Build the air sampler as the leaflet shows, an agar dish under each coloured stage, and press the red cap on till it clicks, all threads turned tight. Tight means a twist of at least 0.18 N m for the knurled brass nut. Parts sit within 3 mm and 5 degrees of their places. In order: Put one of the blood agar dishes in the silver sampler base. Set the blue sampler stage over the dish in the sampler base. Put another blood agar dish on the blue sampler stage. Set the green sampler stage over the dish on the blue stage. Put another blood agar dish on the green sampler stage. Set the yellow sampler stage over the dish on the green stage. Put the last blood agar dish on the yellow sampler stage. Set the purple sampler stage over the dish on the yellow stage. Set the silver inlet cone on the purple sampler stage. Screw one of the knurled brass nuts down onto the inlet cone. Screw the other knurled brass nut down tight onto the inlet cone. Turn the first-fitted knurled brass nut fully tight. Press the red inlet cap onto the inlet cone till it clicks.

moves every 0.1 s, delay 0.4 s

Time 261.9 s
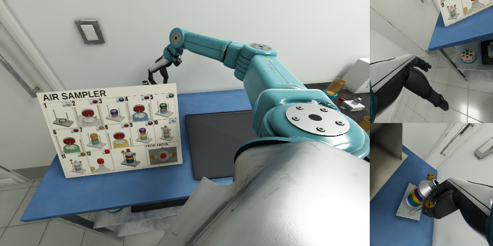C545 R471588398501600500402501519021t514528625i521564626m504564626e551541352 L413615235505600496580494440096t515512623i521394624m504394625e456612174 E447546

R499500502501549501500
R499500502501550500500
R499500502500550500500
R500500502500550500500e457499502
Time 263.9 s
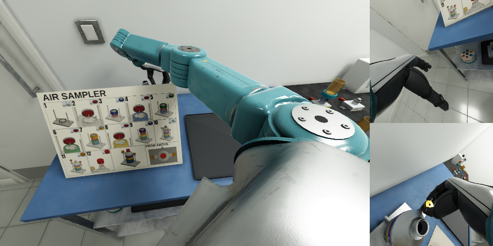C545 R470588399501600500594499533018t514530624i521563625m504563625e502540344 L413615235505600496580494440096t515512623i521394624m504394625e456612174 E447546

R500500500500470500500t500498500i500502500m500502500
R500500499500459500500t500497500i500503500m500503500
R500500498499453500500i500502500m500502500
R500500498499451500500t500499500
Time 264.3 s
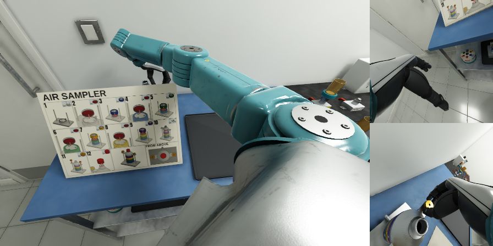C545 R470588399500600500592500538021t514528624i521564625m503564625e505541346 L413615235505600496580494440096t515512623i521394624m504394625e456612174 E447546

R499500498499450500500e550497505
R500500499499450500500t501500500m501500500
R500500499499451501500i500501500
R500500499500451501500
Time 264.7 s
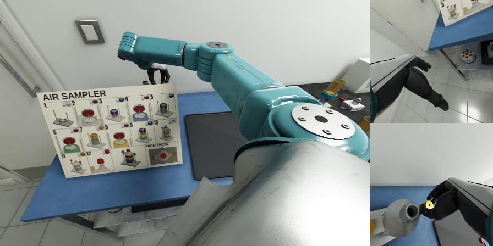C545 R470588399501600500558499581027t514525625i521567625m503568625e524540352 L413615235505600496580494440096t515512623i521394624m504394625e456612174 E447546

R500499499500450501500
R500500499499450500500
R500500500499452501500e515497497
R500499501499455501500
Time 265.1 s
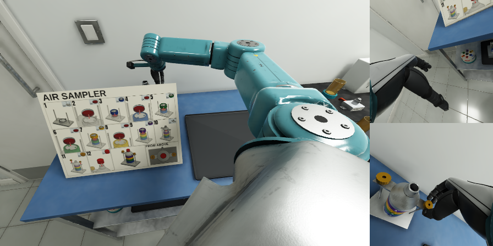C545 R470588399501600500489500599027t514525624i521567625m504568625e544540353 L413615235505600496580494440096t515512623i521394624m504394625e456612174 E447546

R501498501500456501500
R501500500500456500500
R500500500500459500500
R499500500500474501500
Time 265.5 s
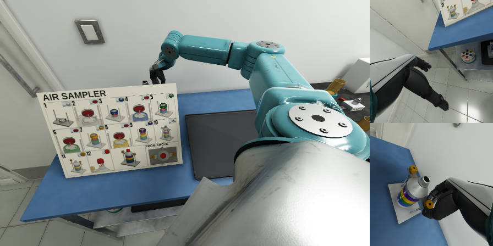C545 R471588398501600500425501566028t515525624i521568625m504568625e554539352 L413615235505600496580494440096t515512623i521394624m504394625e456612174 E447546

hold
hold
hold
R500500500500502499500t501504500i500498500m500497500
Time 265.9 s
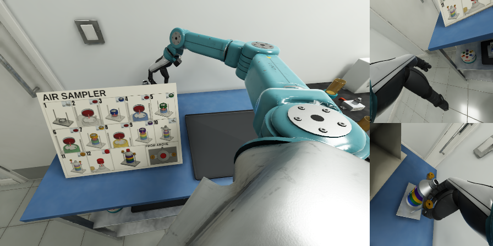C545 R471587398501600500400501510028t515525624i521568625m504568625e549541353 L413615235505600496580494440096t515512623i521394624m504394625e456612175 E447546

R500500500500505499500t501506500i500495500m500495500
R500500500500512500500m500495500
R500500500500521500500t500500499i500495500m500495500
R500500500500531500500t500504499i500498499m500499499
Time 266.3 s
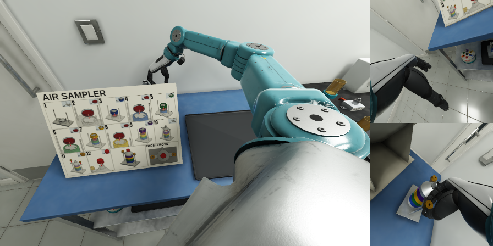C545 R471588398500600500400500501028t515525624i521568625m504568625e547541353 L413615235505600496580494440096t515512623i521394624m504394625e456612175 E447546

R500500500500539500500t501510497i499495498m500497498
R500500500501543500500t502516495i499492497m500496497
R499500501501545500500t502516496i499491497m500494498
R499500501500547501500t502514496e490496502
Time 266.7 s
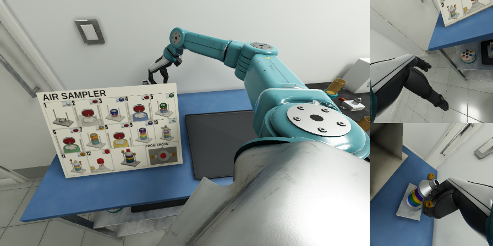C545 R471588398501600500402501519021t515528625i521564626m504564626e551541352 L413615235505600496580494440096t515512623i521394624m504394625e456612175 E447546

R499500502500549501500
R499500502500550500500
R499500502501550500500
R500500502501550500500e457499502
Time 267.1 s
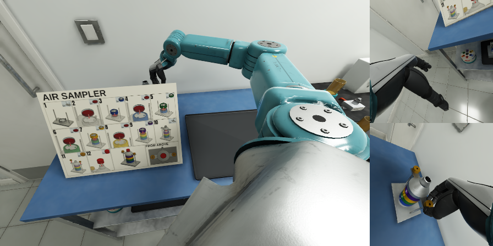C545 R471588398501600500430501572018t515531624i521564625m504564625e554540352 L413615235505600496580494440096t515512623i521394624m504394625e456612175 E447546

R500499502501550500500
R500499502500550500500
R500500502500550500500
R501500501500547500500
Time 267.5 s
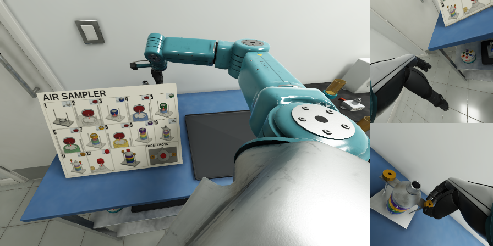C545 R470588399500600500495500600018t515530624i521563625m504563625e542539353 L413615235505600496580494440096t515512623i521394624m504394625e456612175 E447546

R501499501500541500500
R501499501500536500500
R501499501501525500500
R500500500501512499500
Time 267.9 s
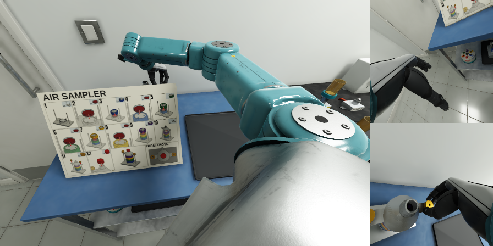C545 R470588399500600500564500577018t515530624i521563625m504563625e522540352 L413615235505600496580494440096t515512623i521394624m504394625e456612174 E447546

hold
hold
hold
R501499500500498500500t501507498i500496499m500498499
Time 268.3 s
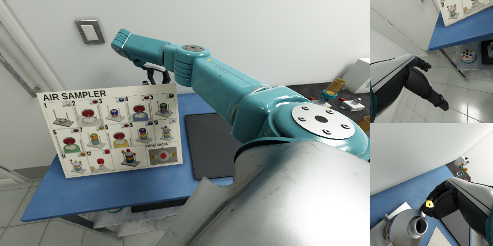C545 R471588399500600500594500535018t515530624i521563625m504563625e504540345 L413615235505600496580494440096t515512623i521394624m504394625e456612174 E447546

R500499500500496500500t500499500i500501500m500501500
R500500501500488500500e519497509
R500500500500478500500t500499500i500502500m500502500
R500500499499465500500t500498500i500502500m500502500
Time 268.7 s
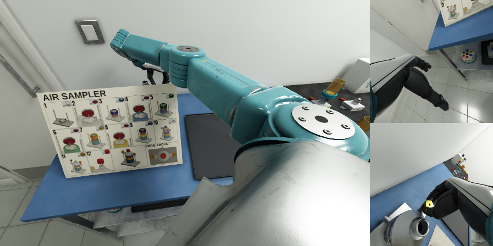C545 R470588399501600500595499533018t515530624i521563625m504563625e502540344 L413615235505600496580494440096t515512623i521394624m504394625e456612174 E447546

R500500499499456500500
R500500499499451500500t500498500
R500500499499450501500
R499500499499450501500i500499500e549497504
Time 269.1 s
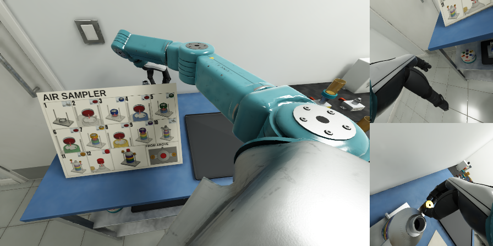C545 R470588399501600501587499549022t515528624i521564625m504565626e510539348 L413615235505600496580494440096t515512623i521394624m504394625e456612175 E447546

R500500498500450500500
R500499498500450500500i500501500m500501500
R500500499499450501500
R500500500499450501500
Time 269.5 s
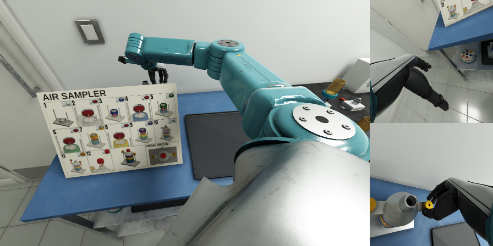C545 R470588399501600500536500593026t515526624i521566625m503567626e531539353 L413615235505600496580494440096t515512623i521394624m504394625e456612175 E447546

R500500500499451501500
R500499500500453501500e510498498
R501499501500456501500
R501499501500457500500i500501500
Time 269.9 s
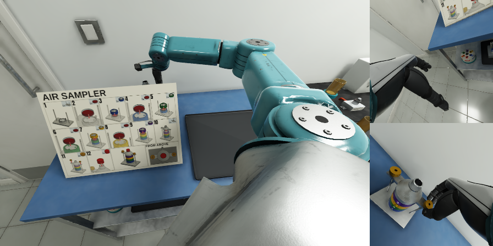C545 R470588398501600500463500593026t515526624i521567625m503567626e549539353 L413615235505600496580494440096t515512623i521394624m504394625e456612175 E447546

R500500501500456500500
R499500500500464501500
R500500499500481501500
R500500499500494500500
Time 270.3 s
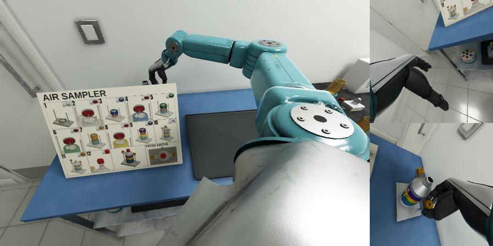C545 R471588398501600500412500548027t515526624i521567625m503568626e554539352 L413615235505600496580494440096t515512623i521394624m504394625e456612175 E447546

hold
hold
R500500500500502500500t500505500i500496500m501494499
R500500500500505500500
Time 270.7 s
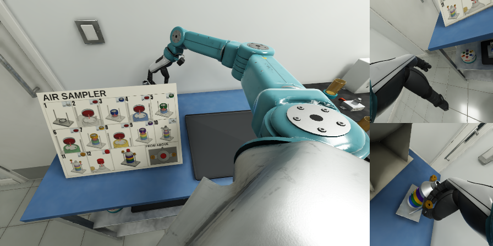C545 R471588398500600500400500502027t515526624i521568625m503568626e548541353 L413615235505600496580494440096t515512623i521394624m504394625e456612174 E447546

R500501500500513499500i500496500m500495500
R500501500500521499500t500499500i500496500m500501500
R500500500500531500500t501501500i500501500m500499500
R500500500500539500500t501507498i500498499m500497499
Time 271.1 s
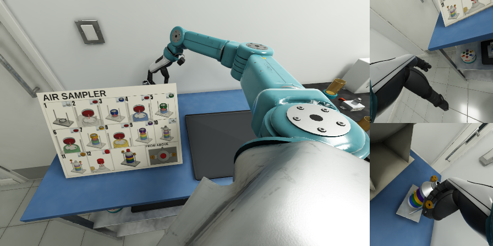C545 R471588398500600500400500502025t515527624i521567625m504566625e547541353 L413615235505600496580494440096t515512623i521394624m504394625e456612174 E447546

R499500501500543500500t502513497i499494498m500495498
R499500501500545501500t502516495i499490497m500493497e498494501
R499500501501547501500
R499500501501549500500t501514496
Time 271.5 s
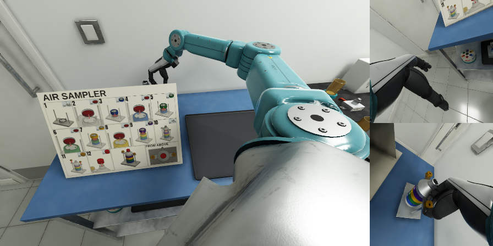C545 R471588398501600500405501531022t515528625i521564625m504565626e553540352 L413615235505600496580494440096t515512623i521394624m504394625e456612174 E447546

R500500502500550500500
R500499502500550500500
R500499502501550500500t500512497i500493498e457498502
R500500502501551500500t500509498i500495499m501495499
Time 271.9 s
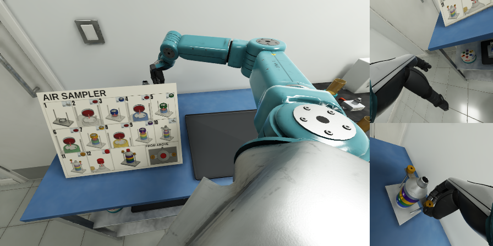C545 R470588398501600500444501583018t516531624i521563625m504564625e553538352 L413615235505600496580494440096t515512623i521394624m504394625e456612175 E447546

R501499502501550500500t500511497m501495498
R501500501500550500500t501513496i499494498
R501500501500546500500t501515496i499493498m500494498
R501499500500540499500
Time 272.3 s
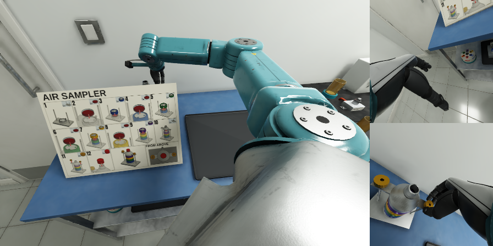C545 R470588399500600500514500599019t515530624i521563625m504563625e538538353 L413615235505600496580494440096t515512623i521394624m504394625e456612175 E447546

R501499501501536499500t502515496
R501500500501526500500m500493497
hold
R501500500500502500500
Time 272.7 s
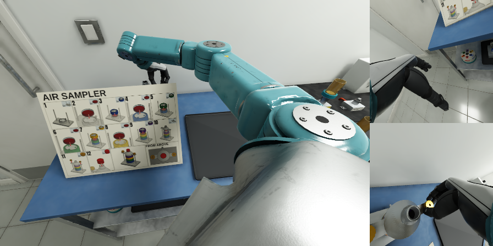C545 R470588399500600500576500565019t514530624i521562625m504564625e517540350 L413615235505600496580494440096t515512623i521394624m504394625e456612174 E447546

hold
hold
Rt500514496
R500499500500499500500t500507498i500496499m501497499
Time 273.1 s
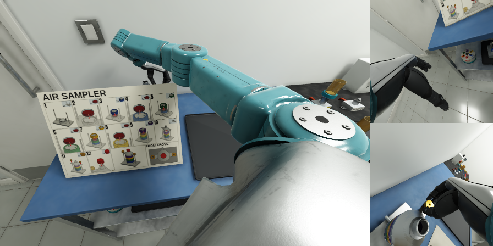C545 R471588399500600500594500533018t515530624i521563625m503563625e503540345 L413615235505600496580494440096t515512623i521394624m504394625e456612174 E447546

R500499500500496500500t500499500i500501500m500501500
R500499500500488500500e518497509
R500500500500478500500t500499500i500501500m500501500
R500500500500465500500t500498500i500502500m500502500
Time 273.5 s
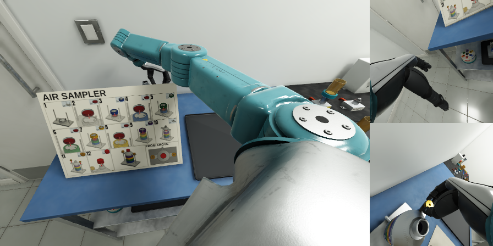C545 R470588399500600500594500533018t515530624i521563625m503563625e503540345 L413615235505600496580494440096t515512623i521394624m504394625e456612174 E447546

R500500499499455500500t500498500i500503500m500503500
R500500499499451500500t500498500i500502500
R500500499499451500500e551496507
R500500498500451500500
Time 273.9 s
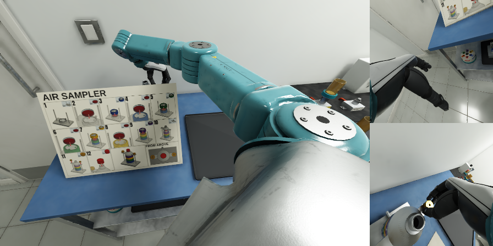C545 R470588399500600501584499555022t516528624i521565625m503565626e510539348 L413615235505600496580494440096t515512623i521394624m504394625e456612175 E447546

R500500498500450501500
R500500499499450501500
R500500499499450500500
R500500499499450500500
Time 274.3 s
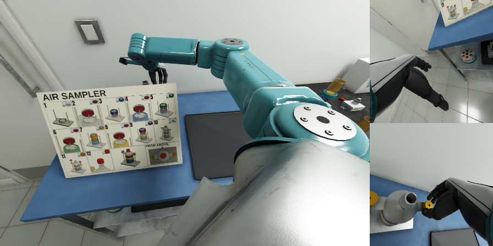C545 R470588399501600500527500596027t516526624i521567625m503568626e531539353 L413615235505600496580494440096t515512623i521394624m504394625e456612174 E447546

R500500500499451501500i500501500e521498496
R500500501499453501500m501500500
R500499501500456501500
R501499501500457501500
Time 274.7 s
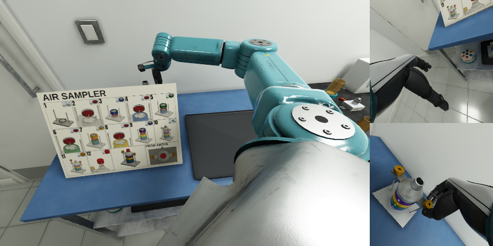C545 R470588398501600500455501589027t516526624i521567625m503568626e549539353 L413615235505600496580494440096t515512623i521394624m504394625e456612174 E447546

R501500501500456500500
R499500500500464501500t499500500
R499500499500481501500
hold
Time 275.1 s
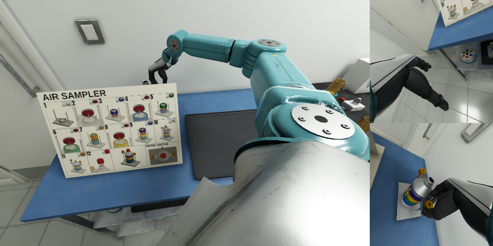C545 R471588398501600500409501541027t516526624i521568625m504568626e554539352 L413615235505600496580494440096t515512623i521394624m504394625e456612175 E447546

hold
hold
R500501500500502499500t500505500i500495500m500494500
R500501500500505499500
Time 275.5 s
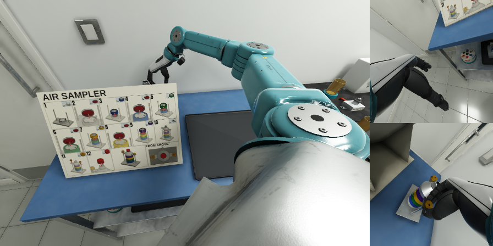C545 R471588398500600500400500501027t515526624i521568625m504568626e548541353 L413615235505600496580494440096t515512623i521394624m504394625e456612174 E447546

R500500500500512500500t500505500i500495500m500494499
R500500500500521500500t501503499i500498499m500498499
R500500500500531500500t502510497i500495498m500496498
R500500501500539500500t502516495i499491497m500494497
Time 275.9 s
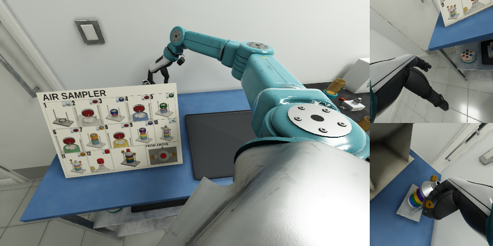C545 R471588398501600500400501503023t515528624i521565625m504565626e548541353 L413615235505600496580494440096t515512623i521394624m504394625e456612175 E447546

R499500500500543500500t502518494i499489496m500493497e506492499
R499500500501545500500
R499500501501547501500i499489497
R499499502500549501500
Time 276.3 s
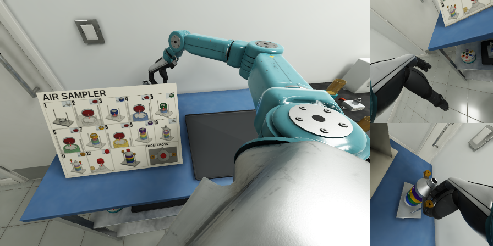C545 R471588398501600500408501538019t515530624i522564625m504564626e553540352 L413615235505600496580494440096t515512623i521394624m504394625e456612175 E447546

R499499502500550500500
R499499502501550500500e462498504
R499499502501550500500
R500499502501550500500
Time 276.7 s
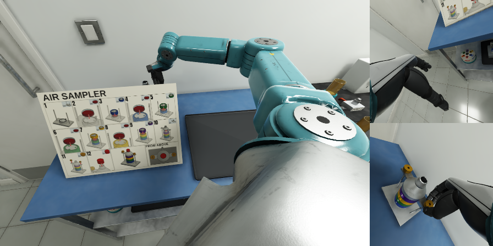C545 R470588398501600500451500587018t515531624i521563625m504563625e552538352 L413615235505600496580494440096t515512623i521394624m504394625e456612174 E447546

R500499502500551500500
R500499502500551500500e449500491
R501499501500547500500
R501499501501540500500
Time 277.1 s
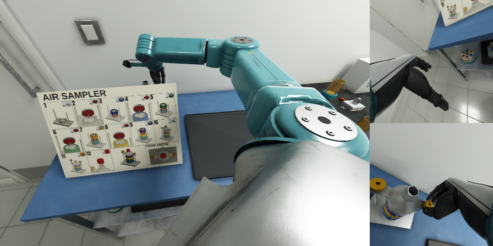C545 R470588399501600500522500597018t515530624i521563625m504563625e538538353 L413615235505600496580494440096t515512623i521394624m504394625e456612175 E447546

R500499501500536500500
R501499501500526500500
Rt502516495i500492497
R500499500t502514496m500495498
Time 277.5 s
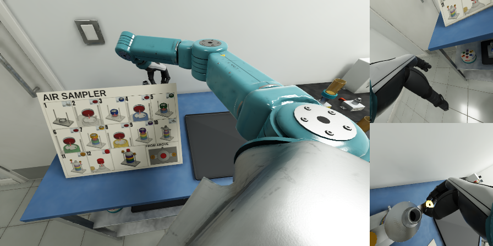C545 R470588399500600500580500559018t514530624i521563625m504563625e517539350 L413615235505600496580494440096t515512623i521394624m504394625e456612174 E447546

R500499500500500500500t502512497i500494498
Rt502514496i499493498
Rt502512497i499494498
hold
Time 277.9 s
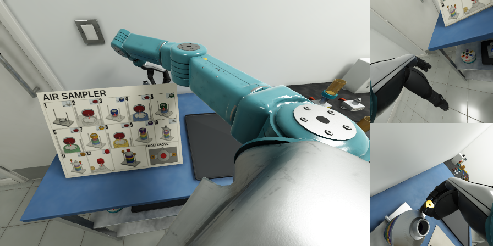C545 R471588399500600500594500533018t514530624i521562625m504563625e503539345 L413615235505600496580494440096t515512623i521394624m504394625e456612175 E447546

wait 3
R500498499
hold
Rt503513496i500493498m501495498
Rt502512497
Rt502509498i500495499m500497499
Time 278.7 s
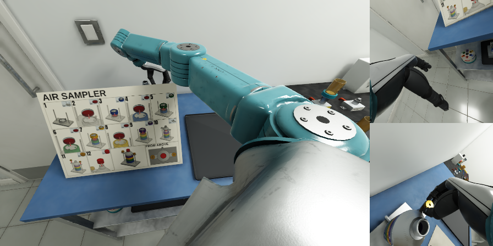C545 R470588399500600500594500533019t514530624i521563625m503563625e502539344 L413615235505600496580494440096t515512623i521394624m504394625e456612174 E447546

R500499500500499500500t500502500i499499500m500499500
R500499500500496500500t500499500i499500500m499500500
R500499500500487500500t500499500i500501500m500501500
R500499500500477500500t500498499i500502499m500502499
R500500499500465500500t500498500e544496516
R500500499500456500500m500502500
